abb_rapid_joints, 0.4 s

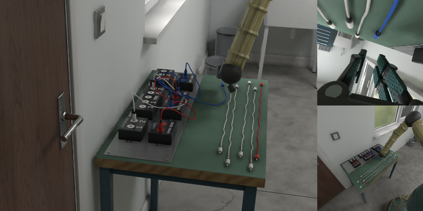R joints 131 14 7 114 -96 -84 -19, 673 -467 77, 4 -95 -31, 100 4 0, 28. Torso joints 512. Camera 845 1581 802, 5 -91 -40, -100 -6 2
MoveAbsJ [130.8,13.9,7.2,113.8,-96.4,-84.4,-18.8], vmax, fine, tool0;
g_MoveTo 27.8;
Set_torso [511.9];

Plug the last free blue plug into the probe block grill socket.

MoveAbsJ [129.9,13.9,7.3,113.6,-96.6,-84.2,-18.1], vmax, fine, tool0;
